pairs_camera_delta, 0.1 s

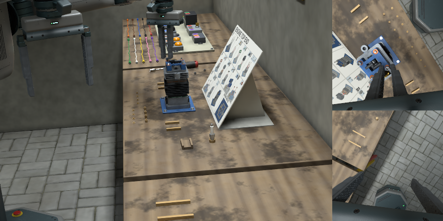R -247 -60 1263, 6 93 36, -91 20 -37, 128. L 3 -209 2026, 6 93 36, -92 -9 38, 17. Base. Camera 734, -6 -93 -36

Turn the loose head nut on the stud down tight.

R: position x=+0 y=+0 z=+0 | L: position x=+0 y=+0 z=+0 rotation rx=-0.1 ry=-7.1 rz=-2.3 | base forward=+0 left=+0 turn_left=+0.0
